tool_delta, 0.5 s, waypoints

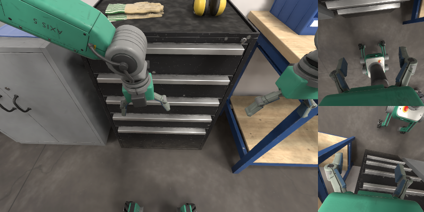R 304 317 241, 0 100 0, -100 0 3, 116. L -41 369 295, 9 99 11, 99 -10 7, 115. Base. Head 2 49. Camera 702, 0 76 65, 100 0 0

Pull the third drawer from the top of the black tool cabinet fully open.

R500500500500500500500 L539456571461539461450 B500500500
